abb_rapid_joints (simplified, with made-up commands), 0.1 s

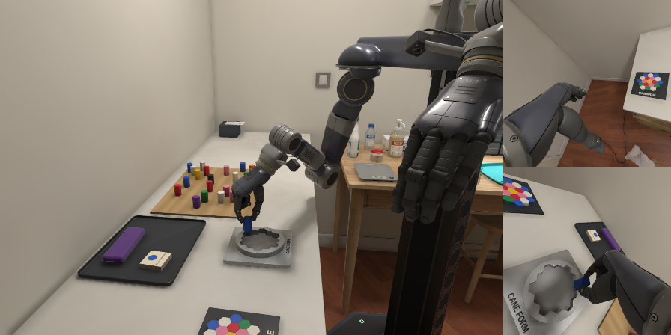R joints 58 18 -62 114 1 -88 25, 465 -247 79, 0 -1 -100, 96 -28 0, 7, tips 15 32 125, 15 64 125, 6 45 63, -10 43 56, -22 42 51. L joints 44 88 -52 89 62 -98 33, 559 240 353, 0 0 -100, -100 0 0, 96, tips 15 12 123, 21 -106 124, 4 -106 125, -13 -107 122, -28 -104 102. Torso joints 601. Base. Camera 957 401 522, -58 -74 -34, -79 62 -1
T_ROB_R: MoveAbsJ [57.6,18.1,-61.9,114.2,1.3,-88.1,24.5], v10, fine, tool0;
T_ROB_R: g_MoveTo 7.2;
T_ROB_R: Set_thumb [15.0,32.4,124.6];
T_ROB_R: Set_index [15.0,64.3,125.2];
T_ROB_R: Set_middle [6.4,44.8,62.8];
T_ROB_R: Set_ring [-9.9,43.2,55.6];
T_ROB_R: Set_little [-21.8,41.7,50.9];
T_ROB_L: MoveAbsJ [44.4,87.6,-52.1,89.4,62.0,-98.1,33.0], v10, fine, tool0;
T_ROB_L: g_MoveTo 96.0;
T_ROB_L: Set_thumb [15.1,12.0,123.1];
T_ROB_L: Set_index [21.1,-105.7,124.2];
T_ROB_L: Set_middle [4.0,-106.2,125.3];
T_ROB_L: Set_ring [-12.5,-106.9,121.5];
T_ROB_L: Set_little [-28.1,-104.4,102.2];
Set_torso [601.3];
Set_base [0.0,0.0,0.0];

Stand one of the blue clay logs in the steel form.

T_ROB_R: MoveAbsJ [58.4,17.0,-62.2,113.8,0.6,-86.8,24.0], v50, fine, tool0;
T_ROB_R: g_MoveTo 0.0;
T_ROB_R: Set_thumb [16.1,44.4,121.4];
T_ROB_R: Set_index [17.1,52.8,122.5];
T_ROB_R: Set_middle [6.3,45.0,62.9];
T_ROB_R: Set_ring [-10.1,43.5,55.4];
T_ROB_R: Set_little [-21.2,40.9,51.5];
T_ROB_L: MoveAbsJ [44.4,87.6,-52.2,89.3,62.0,-98.1,33.0], v10, fine, tool0;
Set_base [0.0,0.1,0.0];
